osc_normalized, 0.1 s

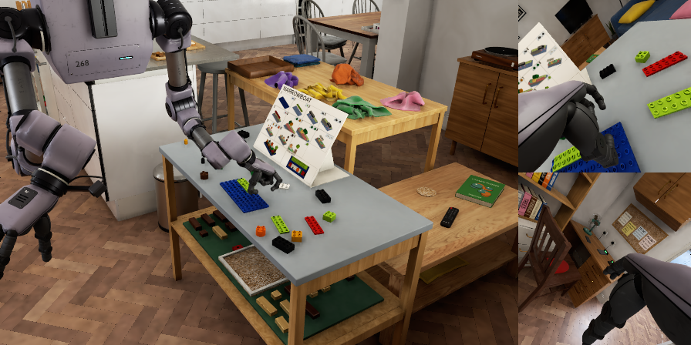R 663 -347 341, 6 -29 -96, 52 -81 27, 96, tips 15 -12 123, 26 105 124, 5 106 125, -16 106 122, -40 102 103. L 255 424 59, 0 0 -100, -4 -100 0, 28, tips 15 -16 108, 24 -76 110, 5 -43 74, -11 -40 66, -27 -38 59. Base. Camera 1435 -353 869, -75 48 -46, 54 84 1

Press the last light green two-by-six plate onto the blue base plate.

[0.000, 0.000, 0.000, 0.000, 0.000, 0.000, -1.00, 0.000, 0.000, 0.000, 0.000, 0.000, 0.000, 0.000, 0.000, 0.000, 0.000, 0.000, 0.000, 0.000, 0.000, 0.000, 0.152, -0.018, -0.007, -0.002, 0.004, -0.024, 0.40, 0.000, 0.000, 0.000, 0.000, 0.000, 0.000, 0.000, 0.000, 0.000, 0.000, 0.000, 0.000, 0.000, 0.000, 0.000, 0.000, 0.000, 0.000]
